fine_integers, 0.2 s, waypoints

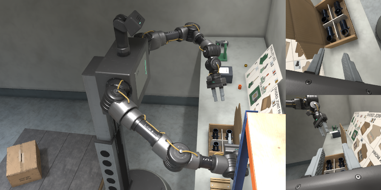R 626 -128 245, -8 100 1, 100 8 0, 40. L 533 201 210, 26 -53 -81, -78 38 -50, 40. Base. Camera 529 -1276 1394, -24 75 -62, 97 24 -7
62586,-12773,24550,-11471,-12421,-11536,4020,53324,20118,20973,14418,-25798,9700,3979,0,0,0

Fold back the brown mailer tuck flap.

64768,-8795,24339,-11608,-12438,-11563,4020,56453,20856,20993,17378,-21906,10070,3979,0,1,1
